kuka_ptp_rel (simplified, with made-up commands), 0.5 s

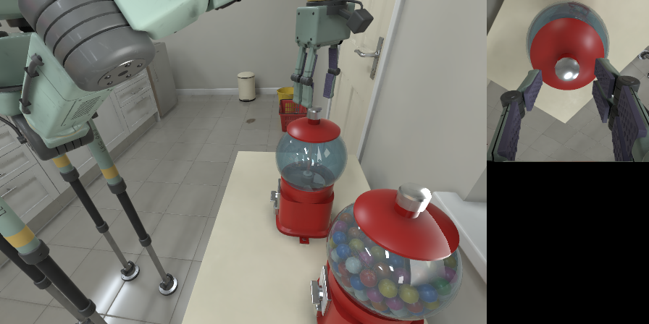R joints 18 120 -84 71 -63 104 97, 742 214 360, 1 0 -100, -63 -78 -1, 57. Torso joints 601. Base. Camera 786 -268 520, -34 75 -57, 93 37 -6

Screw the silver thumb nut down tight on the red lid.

PTP_REL {A1 11.74, A2 1.89, A3 13.31, A4 15.19, A5 5.17, A6 3.79, A7 9.46}
GRIP(89.8)
